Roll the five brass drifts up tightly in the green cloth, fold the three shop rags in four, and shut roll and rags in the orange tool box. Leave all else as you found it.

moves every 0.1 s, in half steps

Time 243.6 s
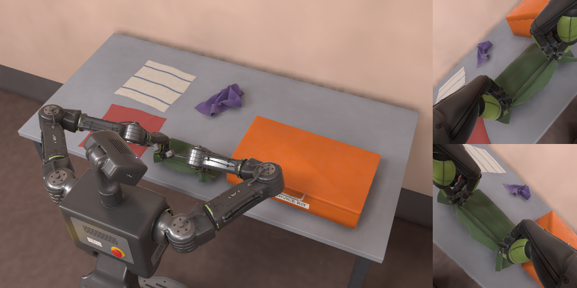C547 R479875559497600500520500598000t513540624i520550625m505547623r487547622l473549609e538808493 L440875578505600495435500424000t514462624i523449625m505450625r488453622l472451609e346814567

R507466515 L505468513
R508472513m500497499 L505472513
R508478513 L506476512
R508482510 L504482508
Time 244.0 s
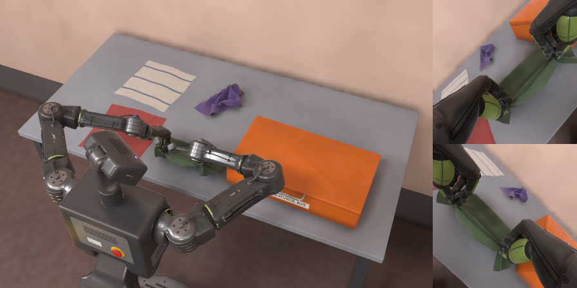C547 R480869562496600500520500598000t513540624i520550625m504546623r487547622l473549609e538805493 L442869581505600495435500424000t514462624i523449625m505450625r488453622l472451609e347811567

R504486508 L503486507
hold
hold
hold
R500498497 L500498497
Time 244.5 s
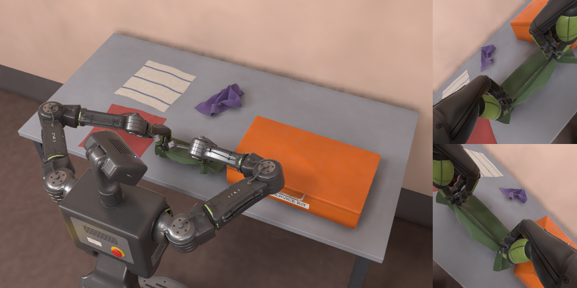C547 R481868563496600500520500598000t513540624i520550625m504546623r487547622l473549609e537804493 L442868582505600495435500424000t514462624i523449625m505450625r488453622l472451609e347811567

R503490502 L500490503
R506480509 L504480508
R508470516 L508470516
R512466521 L511464522
